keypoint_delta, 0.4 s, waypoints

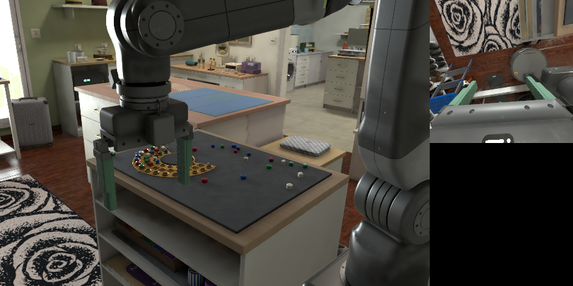R -90 231 462, 0 100 0, 75 0 66, 110. Base. Camera 533, 1 33 94, 100 -2 0

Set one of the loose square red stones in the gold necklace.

R501500500499499500499500500 B517549470
